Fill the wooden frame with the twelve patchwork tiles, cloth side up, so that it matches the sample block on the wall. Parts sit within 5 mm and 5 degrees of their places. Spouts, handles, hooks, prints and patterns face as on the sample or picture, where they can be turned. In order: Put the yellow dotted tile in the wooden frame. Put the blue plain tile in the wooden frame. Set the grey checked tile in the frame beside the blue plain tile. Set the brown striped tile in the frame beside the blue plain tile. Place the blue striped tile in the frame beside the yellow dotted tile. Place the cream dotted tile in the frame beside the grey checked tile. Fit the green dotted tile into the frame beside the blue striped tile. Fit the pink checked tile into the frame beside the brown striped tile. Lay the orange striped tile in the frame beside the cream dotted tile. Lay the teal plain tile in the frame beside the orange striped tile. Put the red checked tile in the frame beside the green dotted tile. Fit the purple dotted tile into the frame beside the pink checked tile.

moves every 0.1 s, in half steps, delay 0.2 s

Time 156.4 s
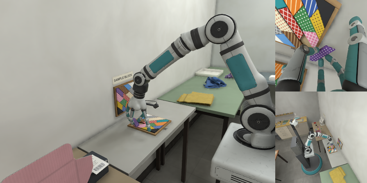C519 R492622479482598510419491442026t500478647i604466636m512516647r488517647l392465634e577505429

R512506522511408484500
R507508530507408483500
R502508533503416482500
R499510530501432484500
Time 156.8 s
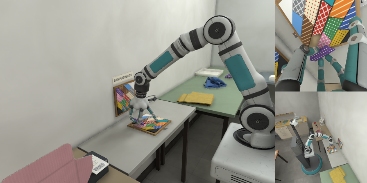C519 R495624484488599507475504403026t500478647i604466636m512516647r488517647l392465634e574507432

R497510528498452487500
R498508522495474491500
R499506516495490493500
R498502510497496493500
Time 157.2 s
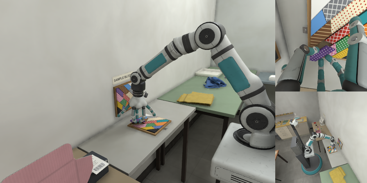C519 R494627489496600503512503401026t500478647i604466636m512516647r488517647l392465634e570511437

R499502504497500495500
hold
R504500501500500500500
hold
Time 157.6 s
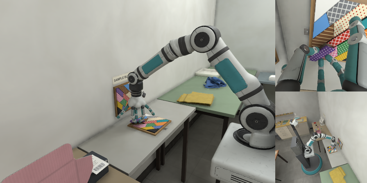C519 R494628491500600500515500401026t500478647i604466636m512516647r488517647l392465634e566514440

R502498500
hold
R500500500500500502500
R502504498500502502500
R502508498500502502500
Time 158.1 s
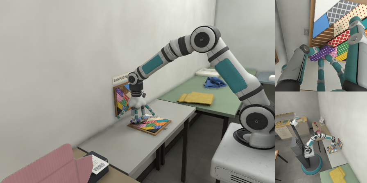C519 R494628491499600500515500401026t500478647i604466636m512516647r488517647l392465634e566514440

R502510498498502502500
R502508498
R502504500
R502502500
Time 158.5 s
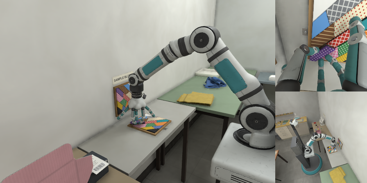C519 R494630491499600499514499401026t500478647i604466636m512516647r488517647l392465634e566515440

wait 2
Rt500504498r501498499
R502496500t500502499m500499499r500499499
Rt500499500m500501500r499500500
R502494500
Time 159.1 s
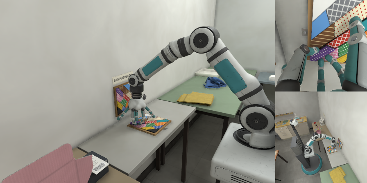C519 R494631491499600499514499401026t500478647i604466636m512516647r488517647l392465634e566515441

R502494500t500499500m501501500r500501500
R502488500t500499500r499501500
R502480500t500498500m502501500r499502500
R502470498t500495500i502500499m504505500r497505500l499500499
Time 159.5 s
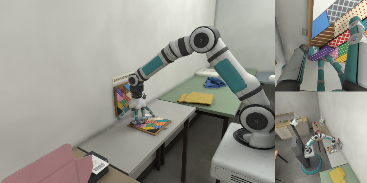C519 R494629491498600499514499401029t500476647i604466636m513518647r487517647l392465634e566515440

R503462494502498502500t500492500i505499496m505507500r495507500l497499497
R502456480505496507500t500491500i506498495m506509500r494509500l496499496
R501454458506492509500t500490500i506498495m507510500r493509500l496499497
R502452431510486514500t500489500m507510500r493510500
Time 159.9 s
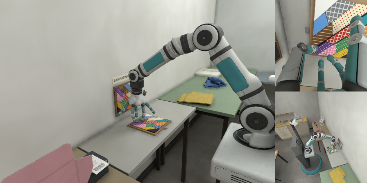C519 R494622489496600501515501401044t500469647i608465633m517524647r483524647l393465634e570511437

R502452409513482521500t500489500i502499498m507510500r493510500l496499496
R502450397516480525500t500489500i501500499m507510500r493510500l497499497
R503452393515478527500t500489500m507510500r493510500
R505456393512478526500t500489500m507510500r493510500
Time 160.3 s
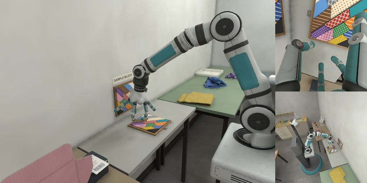C519 R493611470481598509526514405072t500455647i612464630m525535647r474535647l389464631e584501422

R504458395510478526500t500489500m507509500r493510500
R502462395509478528500t500489500m507510500r493510500
R502464397507478528500t500488500m507510500r493510500
R504470409506480525500t500488500m507510500r493510500
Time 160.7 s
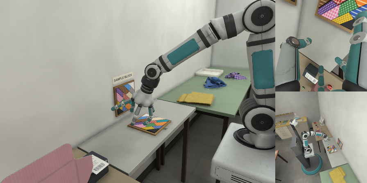C519 R493602447459590514538530412099t500442647i613464629m534546647r466546647l388463630e603496411

R503476423502484521500t500488499m507509499r493509499
R501484449500490514500t500489499m507509499r493509499
R500490476499494508500t500489500m507509500r493509500
R501494492t500489500m507510500r493510500
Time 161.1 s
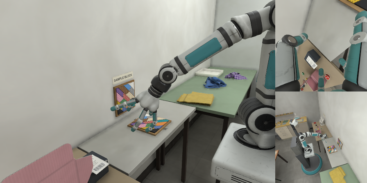C519 R493596430444582511542539418128t500427647i613464629m542557647r458558647l388463629e615496407

Rt500491500m507510500r493510500
Rt500489500m507509500r494509500
Rt500493500m504506500
hold
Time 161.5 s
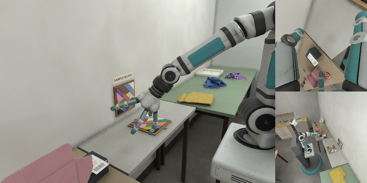C519 R493596429443582510543540419158t500413647i613464629m551570647r449570647l388463629e616496407

hold
R502500502
hold
hold
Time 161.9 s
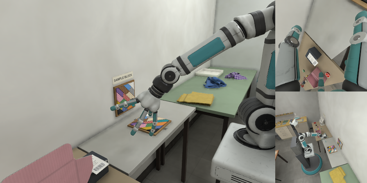C519 R493596429443582510543539419158t500409647i613464629m553573647r447573647l388463629e616496407

hold
hold
hold
hold
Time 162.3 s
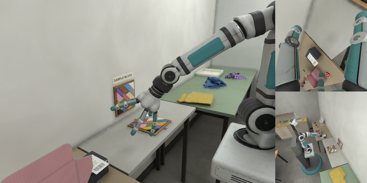C519 R493596429443582510543539419158t500409647i613464629m553573647r447573647l388463629e616496407

done
